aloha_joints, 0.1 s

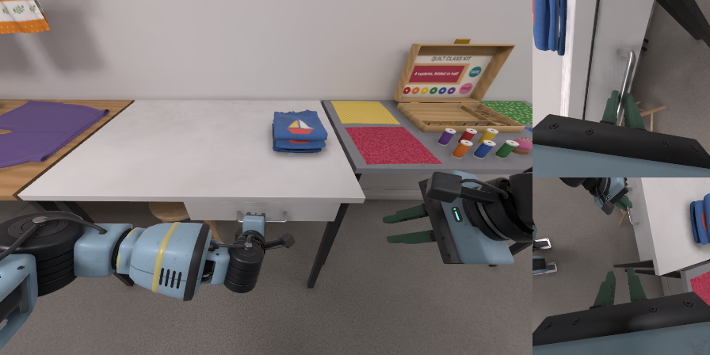R joints 141 73 -96 140 86 -65 -24, 432 -220 902, 39 34 -86, 91 -1 42, 22. L joints 105 20 -106 104 4 -74 14, 586 15 709, 85 -14 -51, -51 1 -86, 12. Torso joints 293. Base. Head 0 42. Camera 232 0 1200, 74 0 -67, 0 -100 0
[1.833, 0.342, -1.851, 1.818, 0.066, -1.298, 0.249, 0.11, 2.461, 1.272, -1.677, 2.448, 1.498, -1.134, -0.411, 0.20, 0.293, 0.000, 0.000, 0.000, 0.000, 0.733]

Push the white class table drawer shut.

[1.837, 0.340, -1.854, 1.818, 0.061, -1.297, 0.240, 0.32, 2.460, 1.272, -1.677, 2.448, 1.498, -1.134, -0.411, 0.20, 0.293, 0.000, 0.000, 0.000, 0.000, 0.732]
